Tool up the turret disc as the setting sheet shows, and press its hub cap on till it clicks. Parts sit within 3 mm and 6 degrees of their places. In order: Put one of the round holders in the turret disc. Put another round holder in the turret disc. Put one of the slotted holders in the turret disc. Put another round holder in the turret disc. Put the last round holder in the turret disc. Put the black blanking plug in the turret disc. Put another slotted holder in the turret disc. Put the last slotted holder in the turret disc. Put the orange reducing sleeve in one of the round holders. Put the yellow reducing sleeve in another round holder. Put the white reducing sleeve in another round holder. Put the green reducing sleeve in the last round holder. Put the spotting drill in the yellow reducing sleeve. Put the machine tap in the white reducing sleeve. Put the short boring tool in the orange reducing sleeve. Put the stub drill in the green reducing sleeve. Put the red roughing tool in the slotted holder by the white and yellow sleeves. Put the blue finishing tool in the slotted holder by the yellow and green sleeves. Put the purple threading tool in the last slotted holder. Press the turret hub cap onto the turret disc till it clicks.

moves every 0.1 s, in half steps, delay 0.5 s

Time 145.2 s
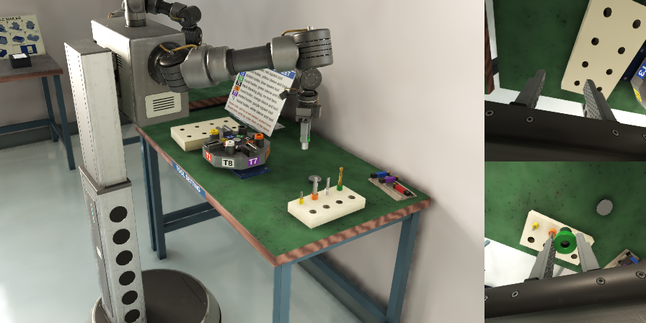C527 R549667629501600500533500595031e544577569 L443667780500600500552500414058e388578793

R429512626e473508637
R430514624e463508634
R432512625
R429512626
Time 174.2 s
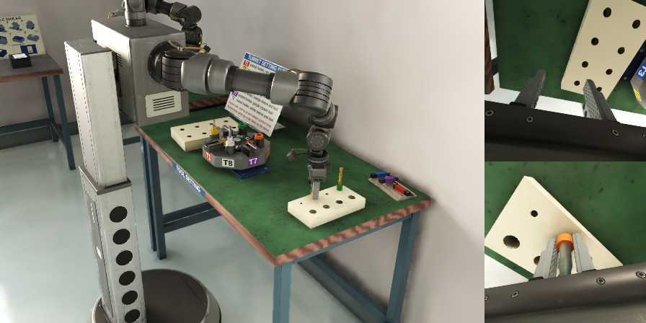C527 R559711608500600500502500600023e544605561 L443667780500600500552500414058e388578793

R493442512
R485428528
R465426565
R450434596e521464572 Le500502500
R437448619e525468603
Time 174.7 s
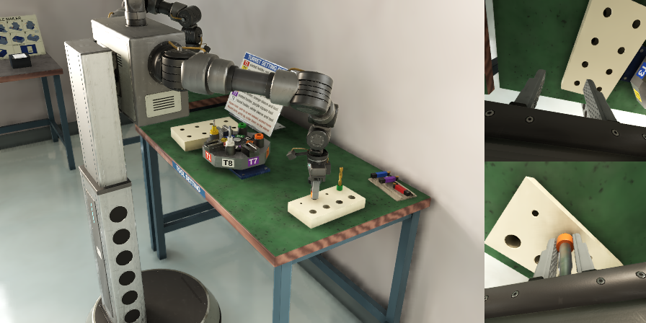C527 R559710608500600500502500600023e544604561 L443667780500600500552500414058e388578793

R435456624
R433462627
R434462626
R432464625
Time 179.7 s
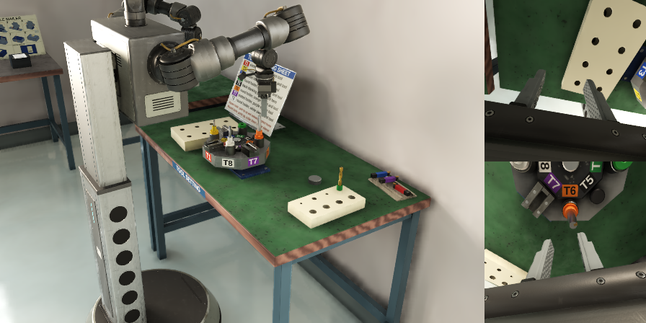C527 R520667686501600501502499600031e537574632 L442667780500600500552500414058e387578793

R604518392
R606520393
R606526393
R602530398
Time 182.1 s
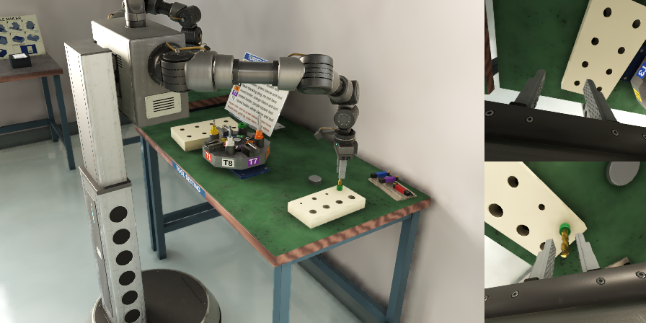C527 R583701623500600500502500600031e549599583 L443667780500600500552500414058e387579793

R498500499500500500469
hold
hold
R500500500
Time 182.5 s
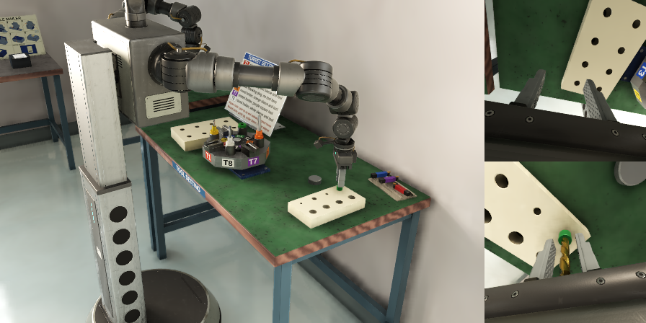C527 R583708623500600500502500600031e549604585 L443667780500600500552500414058e387579793

hold
hold
hold
hold
R500484500
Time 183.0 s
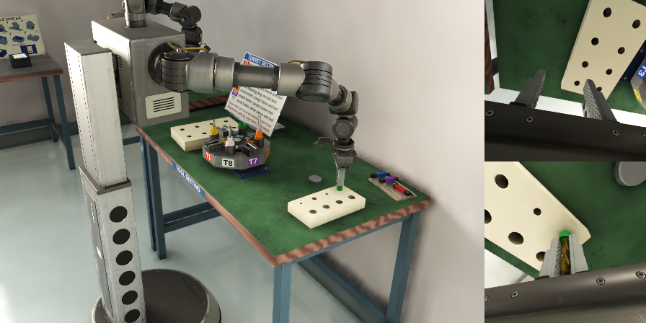C527 R583708623500600500502500600011e549604584 L443667780500600500552500414058e387579793

R500466500
R498442504
R491424509
R472410531e498440495
R450406555e499438511
R431412579e498442529
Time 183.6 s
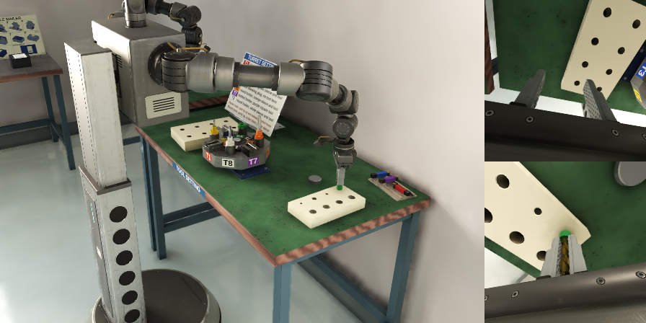C527 R583706623500600500502500600011e549604584 L443667780500600500552500414058e387579793

R420420591
R415436597
R413440601
R412446603e491454581
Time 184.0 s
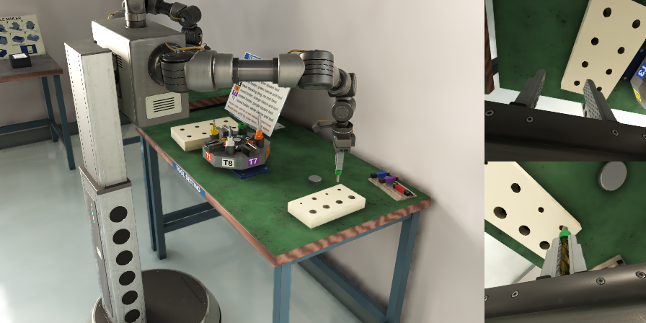C527 R579691627501600500502500600011e549595581 L443667779500600500552500414058e387579793

R410448602e485446589
R410448602e479454595
R410450602e471454598
R410450602e463450600
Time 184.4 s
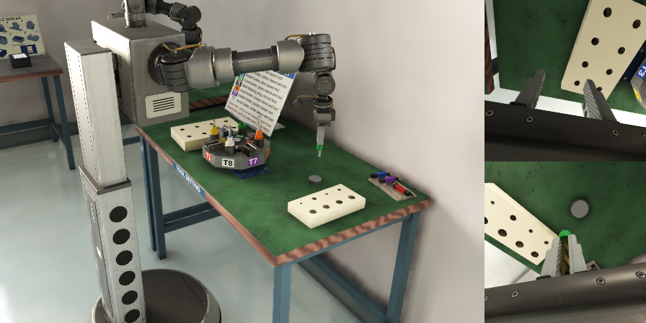C527 R564676645501600500502500600011e548585589 L443667780500600500552500414058e387579793

R410452602e457452599
R409454604
R409460604
R408468605
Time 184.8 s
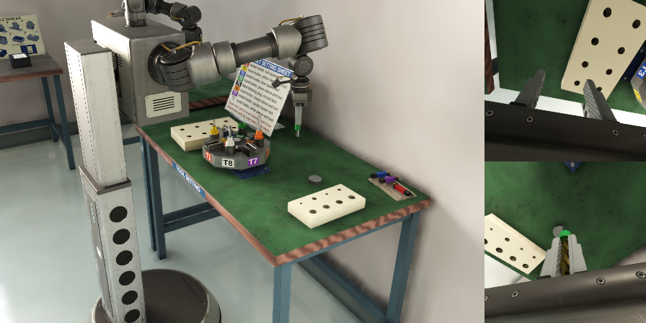C527 R546666665501600500502500600011e546576606 L443667780500600500552500414058e388578793

R406478606e425476608
R406496606e416484607
R409516604e416504603
R419548593e430540594
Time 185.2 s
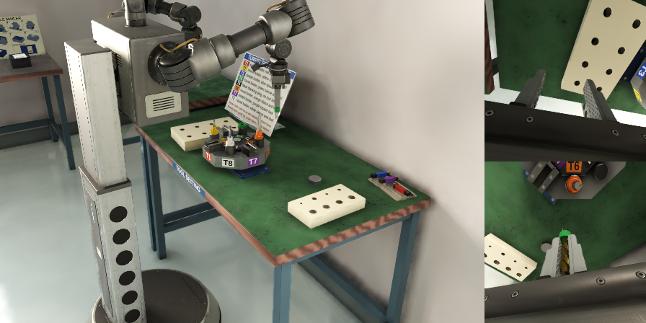C527 R526656688500600500502500600011e535566631 L443667780500600500552500414058e388578793

R436574575e446568580
R461588547e470580557
R482582522e487568534
R497560505
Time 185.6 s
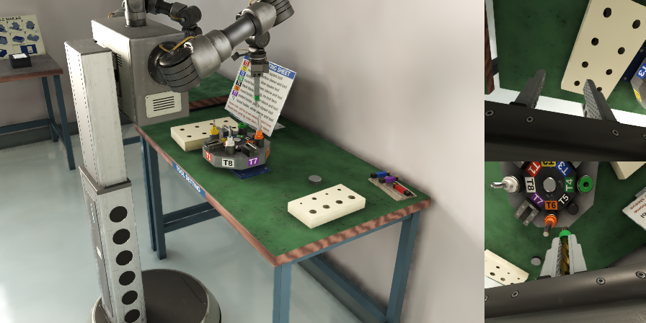C527 R509654707500600499502500600011e523563647 L443667780500600500552500414058e388578793

R498538499
R501518498
hold
hold
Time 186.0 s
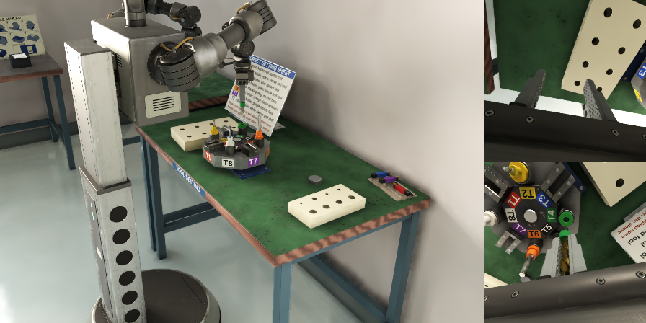C527 R497668720500600499502501600011e511575663 L443667780500600500552500414058e387578793

hold
hold
hold
hold
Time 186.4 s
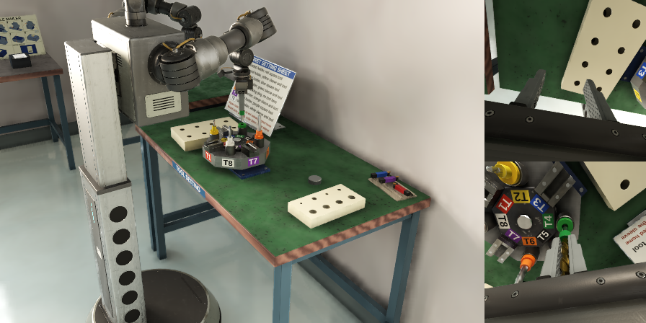C527 R497676720500600500502500600011e511581665 L443667780500600500552500414058e388578793

R499498497
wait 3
R501508498
R501516498
R500520500
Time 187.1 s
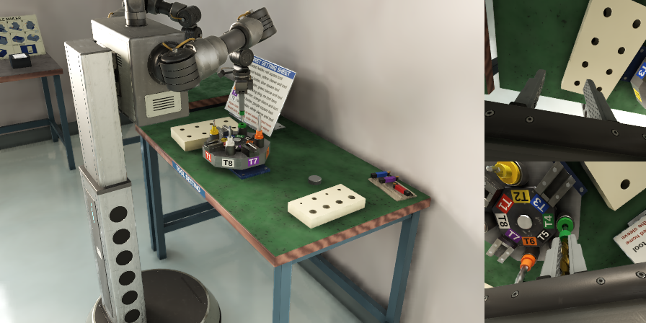C527 R497675720500600500502500600011e511581665 L443667780500600500552500414058e388578793

R500520500
R500524500
R501526498
R500526500
R500524500
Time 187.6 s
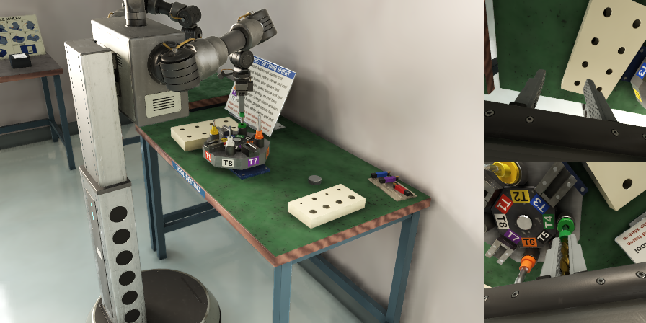C527 R497677720500600500502500600011e512583665 L443667780500600500552500414058e388578793

R498520499
R500512500
hold
hold
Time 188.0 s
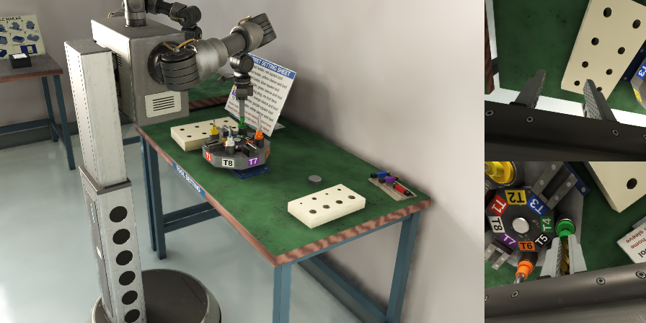C527 R497682720500600500502500600011e511586666 L443667780500600500552500414058e388578793

R499502497
hold
hold
R500502500500500500514
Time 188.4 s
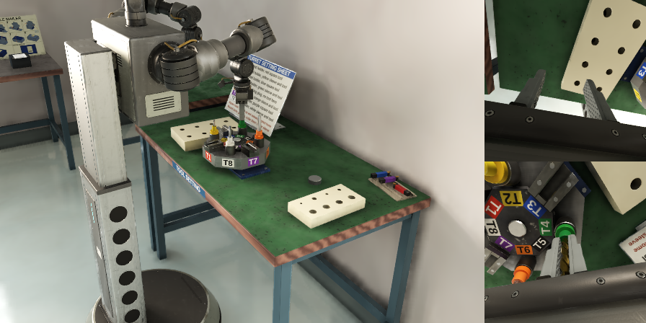C527 R497686720500600500502500600011e511589667 L443667780500600500552500414058e388578793

hold
hold
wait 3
R499492497
R501478498
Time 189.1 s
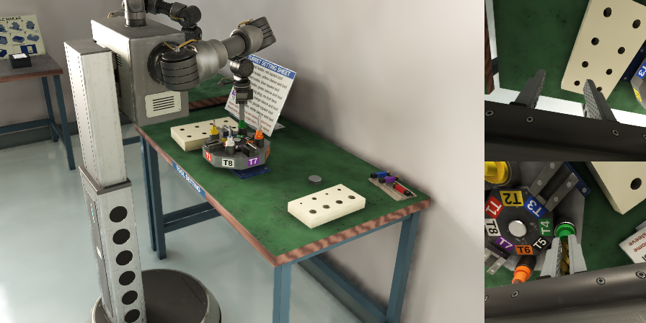C527 R497686720500600500502500600016e511589666 L443667780500600500552500414058e388578793

R500452500
R500426500
R502412492
R506416480e511436474
